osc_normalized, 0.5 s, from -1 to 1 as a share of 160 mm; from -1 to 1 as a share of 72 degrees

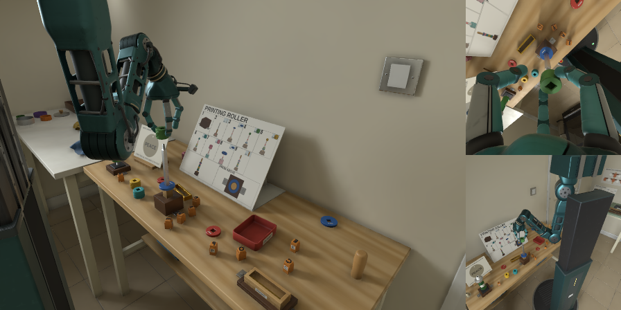R 264 238 1064, 0 0 -100, -88 -48 0, 49, tips 0 -39 153, 27 16 154, -25 14 154. Base. Camera 77 -596 1351, 41 82 -41, 90 -44 2

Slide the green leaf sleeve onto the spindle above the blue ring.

[0.006, 0.013, -0.202, 0.000, 0.000, 0.000, 0.53, 0.000, 0.000, 0.000, 0.000, 0.000, 0.000, 0.000, 0.000, 0.000, 0.000, 0.000, 0.000]
